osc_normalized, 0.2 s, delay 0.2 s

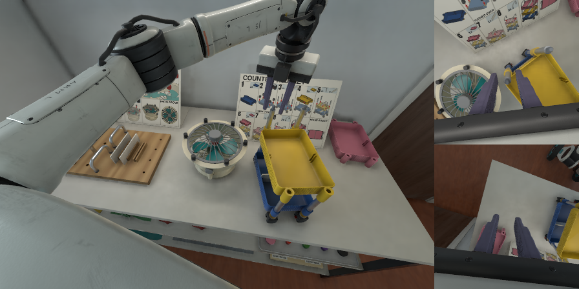R 577 -407 384, 0 0 -100, -42 91 0, 32. L 611 37 291, 17 -1 -98, -9 -100 -1, 38. Base. Head 23 48. Camera 143 31 596, 62 26 -74, 39 -92 0

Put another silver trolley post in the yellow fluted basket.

[0.000, 0.000, 0.000, 0.000, 0.000, 0.000, 0.49, -0.092, 0.206, 0.106, -0.011, 0.021, 0.131, 0.41, 0.000, 0.000, 0.000, 0.000, 0.000]
